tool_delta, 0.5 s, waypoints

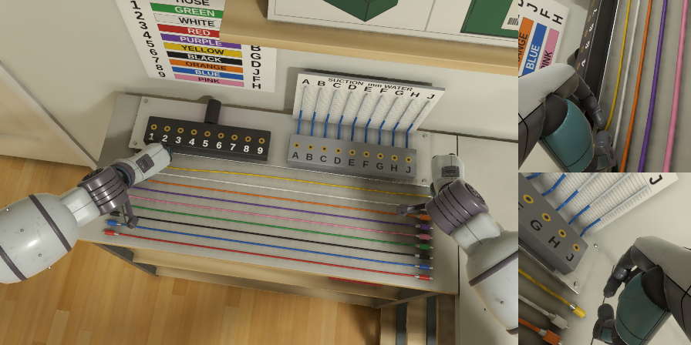R 434 1010 329, 34 94 -5, 16 0 99, 3, tips 24 41 133, 27 75 135, 9 54 93. L -297 1090 439, -28 86 42, -79 5 -62, 0, tips 24 -42 133, 27 -68 135, 9 -53 92. Base. Camera 1094, -1 94 35, 100 1 0

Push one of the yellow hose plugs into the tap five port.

R501501501500500500501t500500500i500500500m500500500 L501500508498501500501t500500500i501507500m500498501 B500500500
